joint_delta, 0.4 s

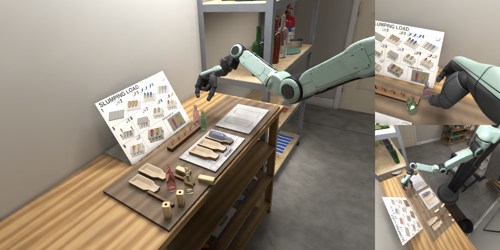R joints 31 46 61 34 -77 -9, 791 -267 158, 11 45 -88, 98 -21 2, 28, tips 19 24 149, 20 89 150, 8 52 90, -14 49 80. Torso joints 672. Base. Camera 219 786 697, 47 -73 -50, -86 -49 -10

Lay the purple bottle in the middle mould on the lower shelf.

R510477474525589562499t500500500i500500500m500500500r500500500 B500500500
